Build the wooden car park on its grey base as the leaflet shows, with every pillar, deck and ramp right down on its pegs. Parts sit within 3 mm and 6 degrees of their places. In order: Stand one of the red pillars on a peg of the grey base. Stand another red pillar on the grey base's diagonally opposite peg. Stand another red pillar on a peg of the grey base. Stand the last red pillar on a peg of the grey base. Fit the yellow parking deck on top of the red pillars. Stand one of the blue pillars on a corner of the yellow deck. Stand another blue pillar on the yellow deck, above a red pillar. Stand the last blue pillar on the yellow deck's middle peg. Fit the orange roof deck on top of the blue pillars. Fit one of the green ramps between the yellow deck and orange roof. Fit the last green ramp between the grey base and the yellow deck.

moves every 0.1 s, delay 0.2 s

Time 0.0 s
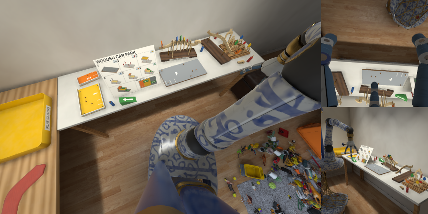C566 R616611333500600500400500508142t500418647i571541647m429541647e558528280

hold
R500502498500503500500t500506500i495497500m505497500
R499505496500509500500t500512500i490494500m510494500
R498510493500516500500t500511500i490494500m510494500
R497513492500522500500t500509499i491495499m509495499
R498515492500528500500t500506500i491495500m509495500
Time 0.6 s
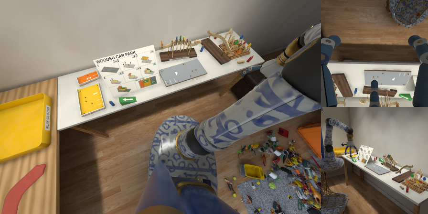C566 R616613332500600500401500516130t500427647i563536647m437536647e558528280

R498516492500532500500t500505500i490495500m510495500
R498516492500534500500t500506500i490494500m510494500
R498516493500534500500t500507500i490494500m510494500
R498516495500535500500t500508500i490494500m510494500
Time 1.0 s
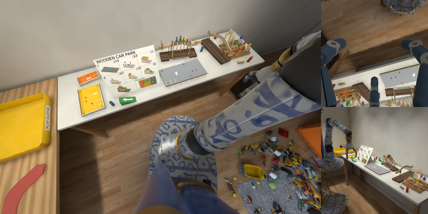C566 R615619328500600500416500555108t500435647i552530647m448530647e557528279

R499516495500535500500t500508500i490494500m510494500
R499515496500534500500t500508500i490494500m510494500
R499515496500534500500t500508500i490494500m510494500
R499516497500533500500t500509500i489494500m511494500
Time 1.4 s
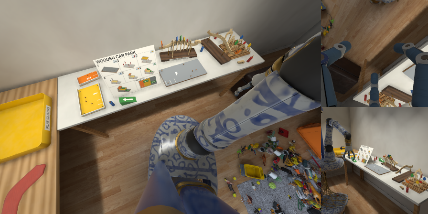C566 R614626326501600500453500588083t500445647i540523647m460523647e557528280

R499517498500532500500t500510500i491495500m509495500
R499517498500528500500t500512500i495497500m505497500
R500515499500524500500t500512500i497498500m503498500
R500513499500519500500t500505500
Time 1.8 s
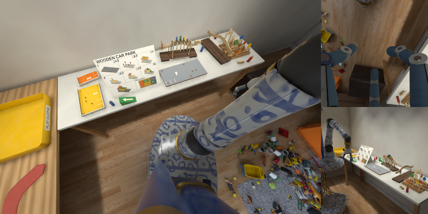C566 R614633325500600500499500600058t500456647i529517647m471517647e558529282

R500511499500514500500t500508498i487493496m513493496
R499508500500508500500t500503500i499500500m501500500
R500503500500503500500t500507499i494496498m507496498
Rt500501501i506503502m494503502
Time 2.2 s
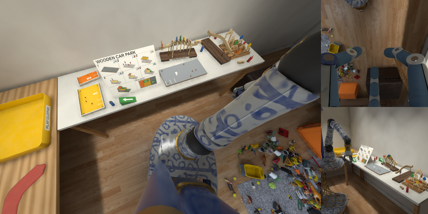C566 R614638324500600500524500597041t500467646i522513645m478513645e560530284

Ri504502501m496502501
hold
B502498501
B507492504
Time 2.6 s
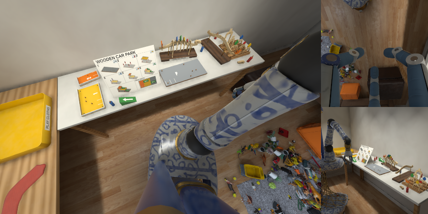C566 R614639324500600500525500597044t500469647i525515647m475515647e560530285

B514483508
B521474512
B527466516
B533460519
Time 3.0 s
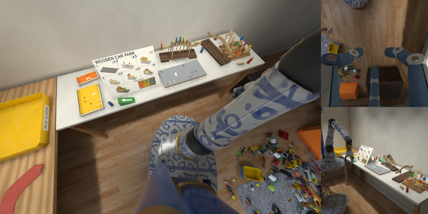C566 R614638324500600500525500597045t500469647i526515647m474515647e559530284

B537455522
B541451524
B543448525
B545446526
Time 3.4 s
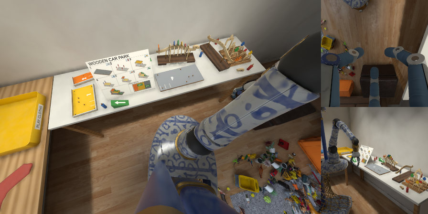C566 R614639324500600500525500597045t500469647i526515647m474515647e558530283

B545446526
B543448525
B541451524
B537455522
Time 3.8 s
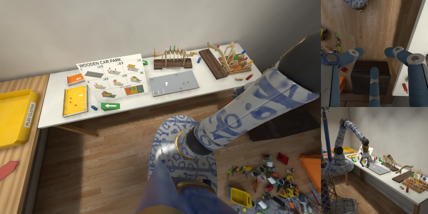C566 R614639324500600500525500597045t500469647i526515647m474515647e557530282

B532461519
B526468515
B520475512
B514483508
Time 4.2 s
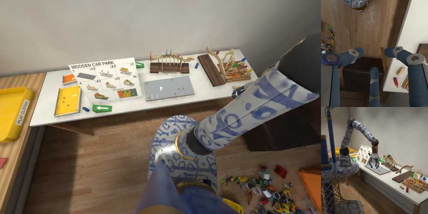C566 R614639324500600500525500597045t500469647i526515647m474515647e558530283

B507492504
B503495502
B505489504
B511479509
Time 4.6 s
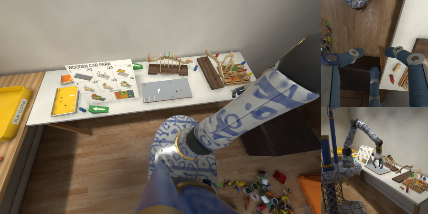C566 R614639324500600500525500597045t500469647i526515647m474515647e560530284

B517468513
B521460516
B525453519
B529447521
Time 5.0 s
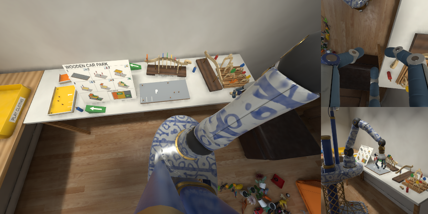C566 R614638324500600500525500597045t500469647i526515647m474515647e558530284

B532442523
B533439524
B533439525
B533439525
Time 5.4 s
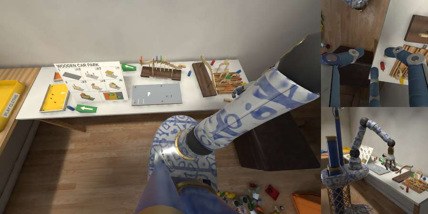C566 R614639324500600500525500597045t500469647i526515647m474515647e557530283

B532442524
B530445522
B527451520
B523457517
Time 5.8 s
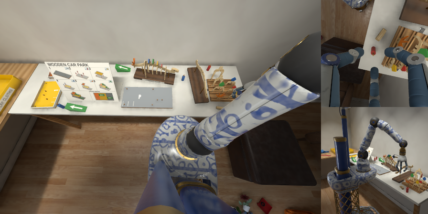C566 R614639324500600500525500597045t500469647i526515647m474515647e557530283

B518466514
B513474510
B508484507
hold
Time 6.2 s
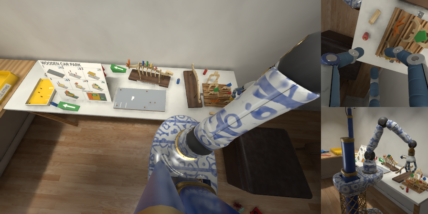C566 R614639324500600500525500597045t500469647i526515647m474515647e558530284

hold
hold
hold
R501501499
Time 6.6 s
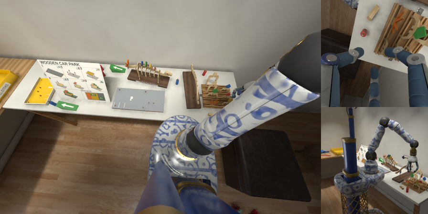C566 R614638324500600500525500597045t500469647i526515647m474515647e560530285

R500505495
R501512490
R501522485
R502530483
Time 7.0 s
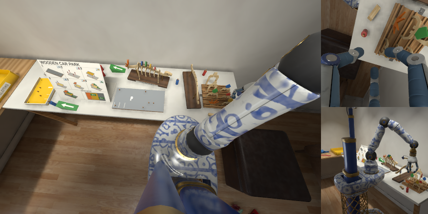C566 R614640323500600500525500597045t500469647i526515647m474515647e560530285

R502536481500501500500
R502537483
R501535487
R500530491
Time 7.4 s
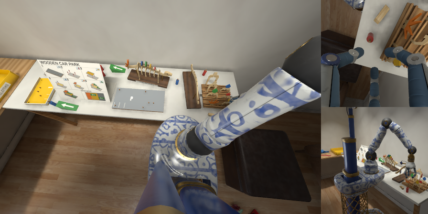C566 R615653316500600500525500597045t500469647i526515647m474515647e565532286

R500523495
R500516498
R500509500
R500503500
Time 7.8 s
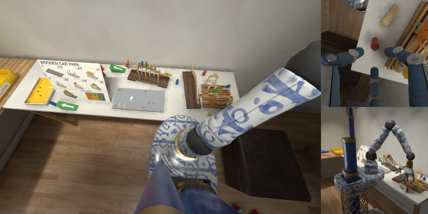C566 R615665313500600500525500597045t500469647i526515647m474515647e572537289

hold
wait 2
R500505500
R500512501
R501519501
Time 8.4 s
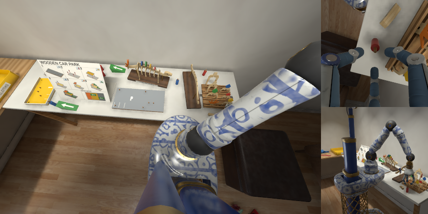C566 R615666313500600500525500597045t500469647i526515647m474515647e574538290

R501522501
R500523501
R500522501
R500519500
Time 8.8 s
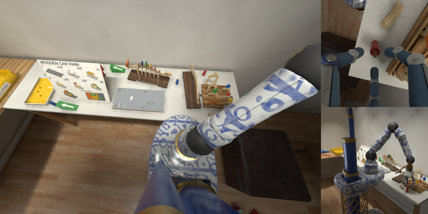C566 R615673313500600500526500597045t500469647i526515647m474515647e578541293

R500515500
R500511500
R500508500
hold
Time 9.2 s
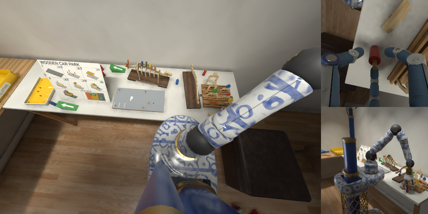C566 R615682313500600500525500597045t500469647i526515647m474515647e583546296

R500501500
hold
hold
Rt500506500i495497500m505497500
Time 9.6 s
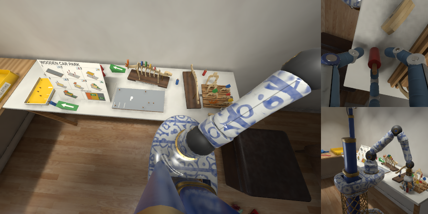C566 R615684313500600500525500597045t500469647i526515647m474515647e585548297

Rt500512500i490494500m510494500
Rt500513500i489494500m511494500
Rt500513500i489494500m511494500
Rt500505498i494497497m506497497
Rt500513493i483490490m517490490
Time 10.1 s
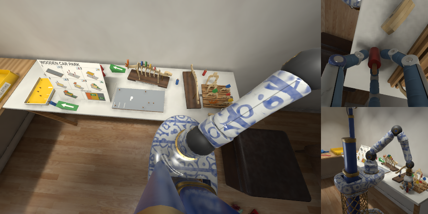C566 R615684313500600500525500597024t500481647i517510647m483510647e585548297

Rt500523486i471483478m529483478
Rt500528482i466480472m534480472
R500495500
R500486500i467481473
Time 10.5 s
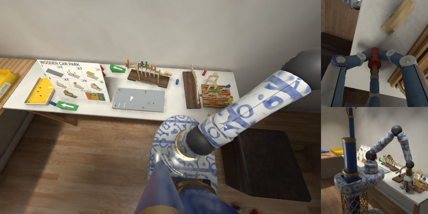C566 R615684313500600500525500597017t500484646i515508646m485509646e585548297

R500473500
R500462500
R498453500
R495447501
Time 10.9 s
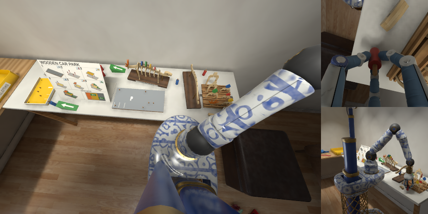C566 R615676313500600500526500597017t500484645i514509646m485509646e581544295

R486446502
R475451503
R462461505
R452473506
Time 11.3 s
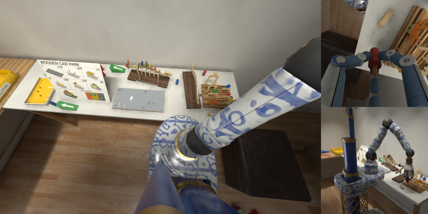C566 R611654314501600500526499597017t500484645i514509646m485509646e567533287

R445484507
R442492507
R441496507
R441498507
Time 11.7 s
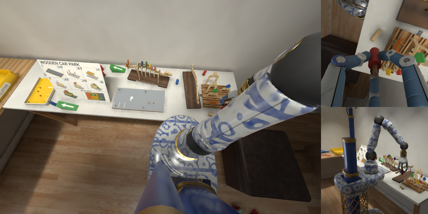C566 R591644317501600500526499597017t500484645i514509646m485509646e550526277

R441498507
R442498507
R441498507
R440498507
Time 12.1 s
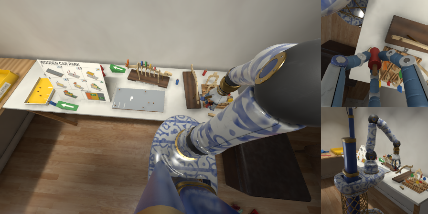C566 R567643320501600500526499597017t500484645i514509646m486509646e539524270

R441498507
R441498507
R441498507
R440498508
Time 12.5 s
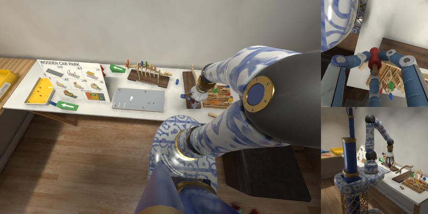C566 R543642323502600500526499597017t500484645i514509646m486509646e533524265

R440498508
R441498508499500502500
R440498507
R440498507
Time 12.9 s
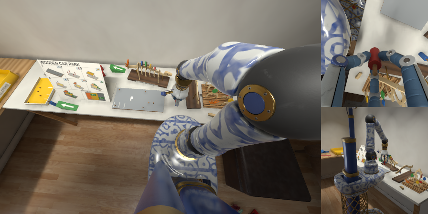C566 R519641326502600500526499597017t500484645i514509646m486509646e532524267

R440498507
R440498507
R440501508
R440505507e488514545
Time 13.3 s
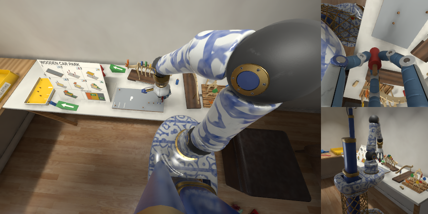C566 R495640329501600500526500597017t500484645i514509646m486509646e531525278

R445515507
R451528506
R463540504
R477548502
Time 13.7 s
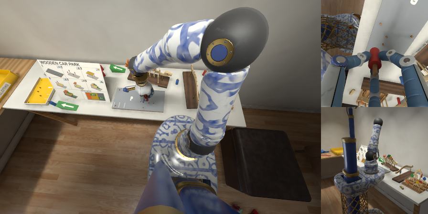C566 R472644333501600500526500597017t500484645i514509646m486509646e526530295

R489548500
R496542499
R499534499
R500525499
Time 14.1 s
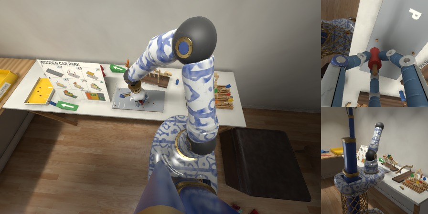C566 R463663334501600500526500597017t500484645i514509646m486509646e515540310

R500515499
R500506500
hold
hold
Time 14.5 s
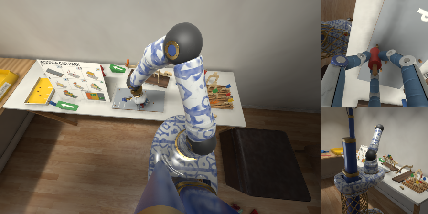C566 R463672333500600500526500597017t500484645i514509646m486509646e510545314

R500500500
R500502501
R500504503
R500505504
R500504503
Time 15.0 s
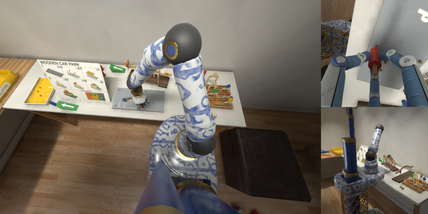C566 R463672334500600500526500597017t500484645i514509646m486509646e510546315

R500504502e500505506
R500505501
R500506500
R500506499
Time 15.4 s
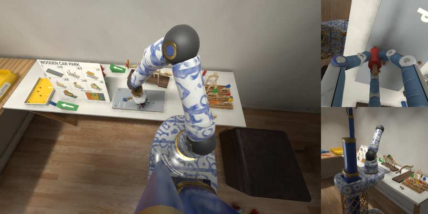C566 R463675335500600500526500597017t500484645i514509646m486509646e509548317

R500506500
R500506500
R500505500
R500505500
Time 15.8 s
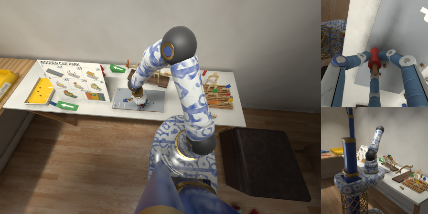C566 R463677335500600500526500597017t500484645i514509646m486509646e508549318

R500506500
R500506500
R500505500
R500505500
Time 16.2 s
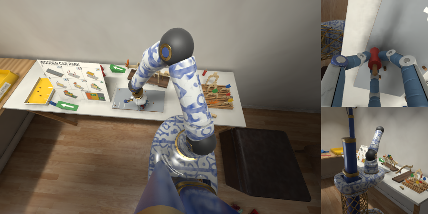C566 R463680335500600500526500597017t500484645i514509646m486509646e507551319

hold
R500500500
hold
hold
hold
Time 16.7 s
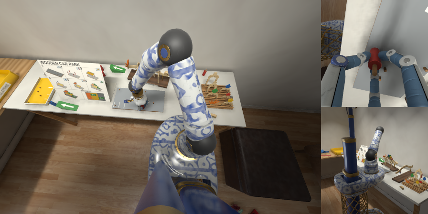C566 R463681335500600500526500597017t500484645i514509645m486509645e506551319

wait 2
Rt500525485i469481474m532481474
Rt500512494i483490490m517490490
Rt500499500i499500500m501500500
Ri501500500m499500500
Rt500499500i501501500m499501500
Rt500499500i501501500m499501500
Rt500497500i502501500m498501500
Rt500492500i506504500m494504500
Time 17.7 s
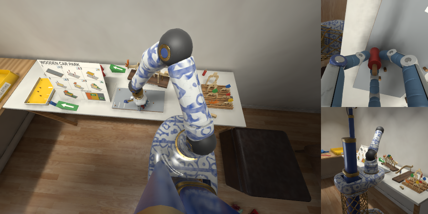C566 R463681335500600500526500597022t500482646i517510646m483510646e506551319

Rm494503500
hold
Rt500498501
hold
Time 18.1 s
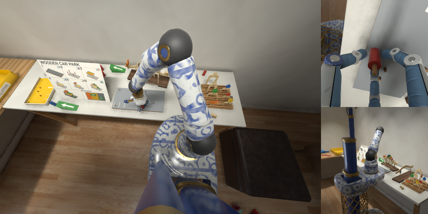C566 R463681335500600500526500597035t500474646i522513646m478513646e506551319

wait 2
R500490500t500496500i504502501m497502501
R501480500m496502501
R504469502m497502500
R510464506500499499500m498501500
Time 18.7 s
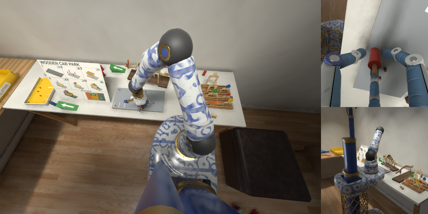C566 R463679335500600500526500597039t500472647i523514646m477513646e507551319

R524467515i501500500
R538476524500498500500
R546483530500498500500
R547486530501498499500
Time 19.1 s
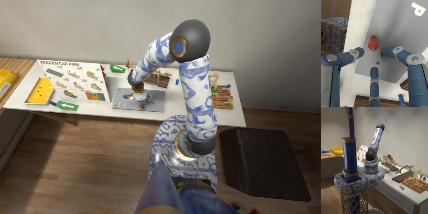C566 R467666338500600500525499597045t500469647i526516647m474515647e516543314

R547487530501498499500
R548488531501498499500
R549489531501498499500e529497498
R548488530502498499500e528498498
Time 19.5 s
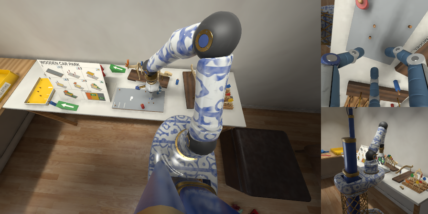C566 R487659350500600501522499598046t500469647i527515647m473515647e529539312

R548488530502497499500
R548488531502497499500
R548489531501497499500
R548488531502498499500
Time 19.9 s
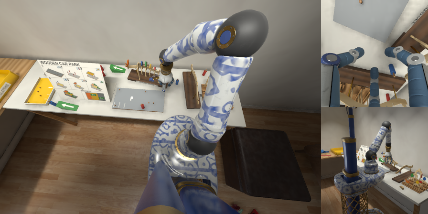C566 R507655363501600503518497598046t500469647i527515647m473515647e541538311

R548488530502498499500
R548488530502497498500
R548488530502497498500
R548488530502497499500
